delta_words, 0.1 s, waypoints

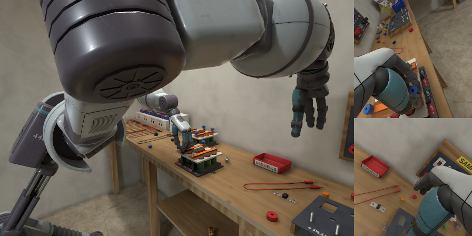R 376 152 551, 0 100 0, 78 0 62, 119, tips 21 -14 152, 30 130 154, 6 130 155. L 16 353 954, 0 100 1, -70 -1 71, 14, tips 26 -40 153, 34 -76 155, 9 -73 153. Base. Camera 464, -1 20 98, 100 3 0

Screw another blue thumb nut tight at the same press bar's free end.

R near 1i500500500m500500500 L left 1 near 1 cw 17 close 14t496480492i498514495m500507497 B500500500
